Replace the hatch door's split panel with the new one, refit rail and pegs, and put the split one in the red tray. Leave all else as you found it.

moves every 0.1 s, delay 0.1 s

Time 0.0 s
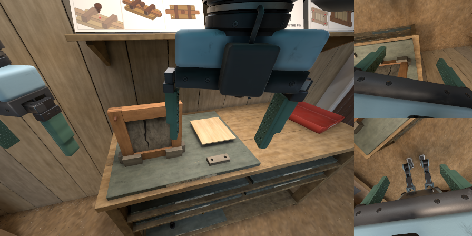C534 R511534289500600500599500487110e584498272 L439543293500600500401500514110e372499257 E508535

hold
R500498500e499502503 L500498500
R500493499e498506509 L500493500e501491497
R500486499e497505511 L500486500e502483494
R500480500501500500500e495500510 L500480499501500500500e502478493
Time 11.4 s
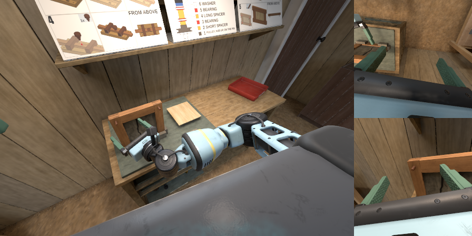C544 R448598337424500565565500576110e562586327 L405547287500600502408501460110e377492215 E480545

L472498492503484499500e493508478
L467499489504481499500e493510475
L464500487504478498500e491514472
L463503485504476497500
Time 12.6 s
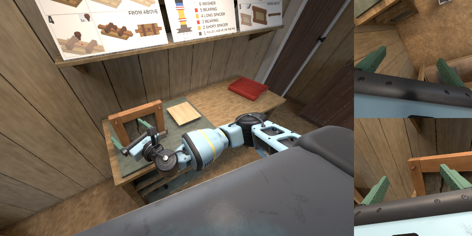C544 R448598337424500565565500576110e562586327 L365561271512597520491521403110e363523185 E480545

L496537506498480490500e491546506
L502537512497482490500e490542512
L508535518496484491500e493540519
L513531522496487492500e494537523
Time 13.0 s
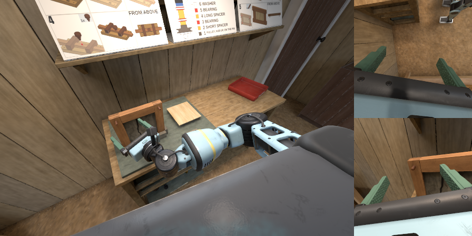C544 R448598337424500565565500576110e562586327 L364577275521595521522517404110e359542188 E480545

L517529525495489494500e495532528
L520524527495490496500e496526531
L522522528495492497500e497522533
L523516527496494498500e499517532
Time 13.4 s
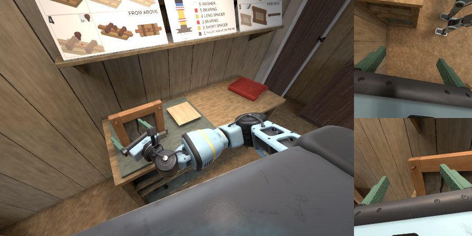C544 R448598337424500565565500576110e562586327 L372588286526595518539507408110e357556199 E480545

L522512525496494499500e501512531
L522510523496495500500e502509530
L520507521497496502500e502506528
L518506519497497502500e502503525
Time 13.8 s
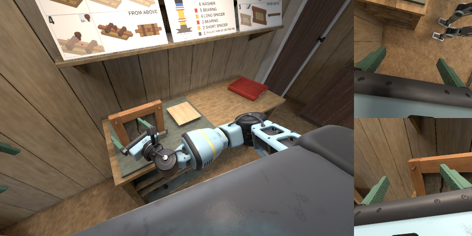C544 R448598337424500565565500576110e562586327 L381593297525596514546501411110e357562214 E480545

L515504516498498502500e502501521
L512501512499498502500e502500516
L509502508e502500512
L506501505500499501500
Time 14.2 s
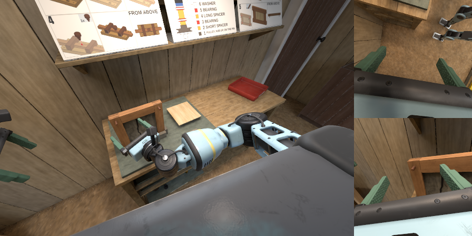C544 R448598337424500565565500576110e562586327 L388595303522597512549500413110e358563223 E480545

hold
L501500501
hold
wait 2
R497502500500504500482 L509493502500500500484
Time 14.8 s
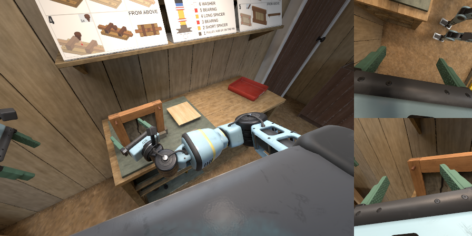C544 R448598337424500565565500576110e562586327 L389595304521597512550500413110e358563225 E480545

R493504499500509500460 L519485504499500500460
R490507499500512500461 L528479506500500500467
R489508499500514500460 L534475507500500500460
R489508498500515500464e465515487 L535474507500500500472
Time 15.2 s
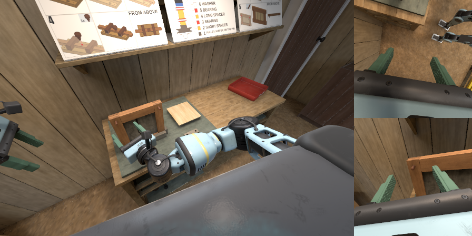C544 R445600337431500572572500569073e555591325 L396590305521597512550500413073e359562230 E480545

R490507498500515500465e465513487 L533475507500500500475
R492506498500512500500 L526481506e505488521
R494504498500508500500 L519486504e502484513
R497501499500504500500 L510492502e501489505
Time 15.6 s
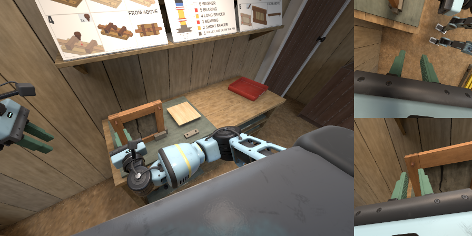C544 R441602336447500585585500553024e541596319 L409579308520597512550500413034e362559241 E480545

L504498500
hold
hold
hold
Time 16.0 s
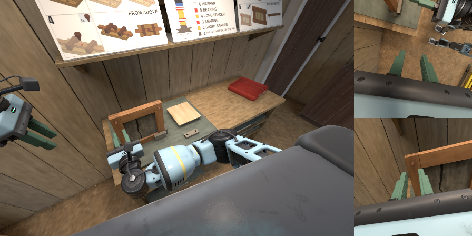C544 R440603336450500587587500550024e539597318 L412577308521597512550500413034e362556242 E480545

R500500500
R497500506
R491500515
R486499523500501500500
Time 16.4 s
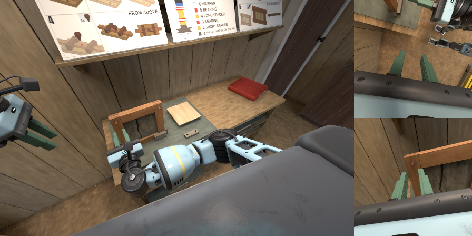C544 R439603338450500587587500550024e539597318 L412577308521597512550500413034e362556242 E480545

R485499526e490492503
R486499523e491491504
R490499518
R494499511
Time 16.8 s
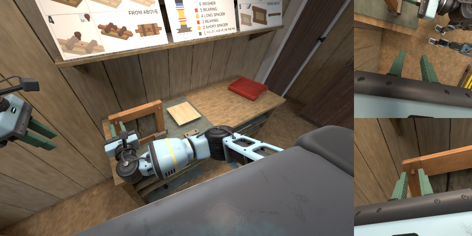C544 R433602348451500587587500549024e535594319 L412577308521597512550500413034e362556242 E480545

hold
R499500501
R500501500500500500476
hold
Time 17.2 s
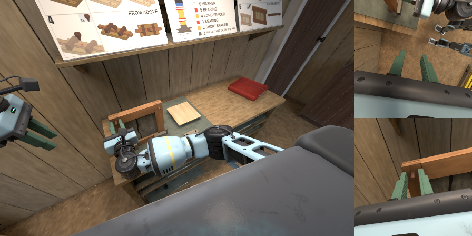C544 R432602350451500587587500549024e534593319 L412577308521597512550500413034e362556242 E480545

hold
hold
hold
hold
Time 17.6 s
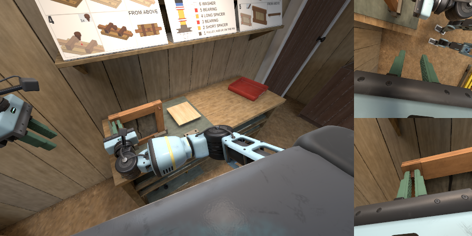C544 R432602350451500587587500549009e534593319 L412577308521597512550500413034e362556242 E480545

R507500488
R515500475
R522502469498500499500e514508499
R527504473495500498500e518506501
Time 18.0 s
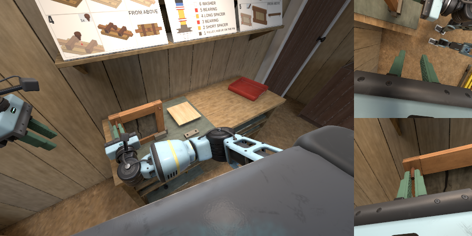C544 R437603343451500587587500549009e536595318 L412577308521597512550500413034e362556242 E480545

R530508490491500495500e525502505
R532513507486501492500e530497508 L500500501
R532514517484501491500e532493510
R531514518484500491500e532491510
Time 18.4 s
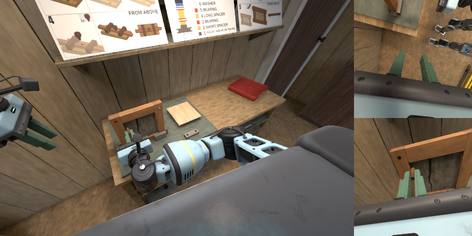C544 R450607340452518586587500549009e546596320 L412577308521597512550500413034e362556242 E480545

R530515518483500491500e532490509
R531514518483500491500e530488508
R531513517484500491500e529486507
R531514517484500491500e528485506
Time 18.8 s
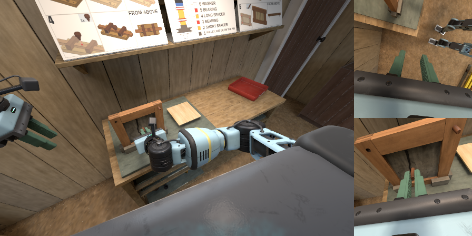C544 R463613348456545578587500549009e560592324 L412577308521597512550500413034e362556242 E480545

R531513517483500491500e526484506
R532513517483500491500e525484505
R532513516484500491500e523484504
R531512516484500491500
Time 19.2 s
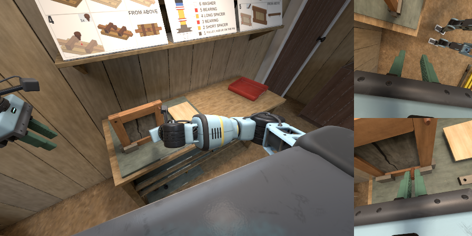C544 R477619355464568564587501549009e572585326 L412577308521597512550500413034e362556242 E480545

R532513516483501490500
R532513515483500490500
R532512515484500491500
R532512515484500491500
